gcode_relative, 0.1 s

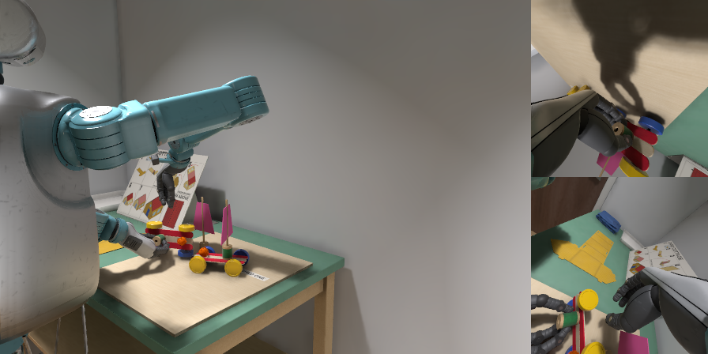R 509 -129 166, -1 -2 -100, 65 76 -2, 24, tips 15 27 124, 21 66 125, 4 66 126. L 449 -121 62, 98 3 -19, 8 84 54, 17, tips 15 -30 124, 21 -59 125, 4 -64 125. Base. Camera -543 -697 462, 95 24 -18, 25 -97 0

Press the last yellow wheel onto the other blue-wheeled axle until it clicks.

T1 G91 G1 X3.3 Y-3.9 Z5.0 A0.2 B0.0 C-4.1 S24.2
T2 G91 G1 X0.0 Y0.0 Z0.0 A0.0 B0.0 C0.0 S1.9
